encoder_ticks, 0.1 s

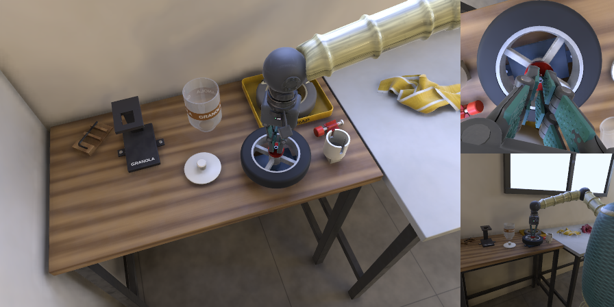R joints 123 51 56 116 106 75 -64, 660 -237 899, 0 1 -100, 86 51 1, 8. Torso joints 520. Camera 349 189 1612, 43 -37 -82, -71 -70 -6
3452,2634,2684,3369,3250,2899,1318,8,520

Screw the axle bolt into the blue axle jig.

3472,2631,2660,3377,3258,2887,1607,0,520
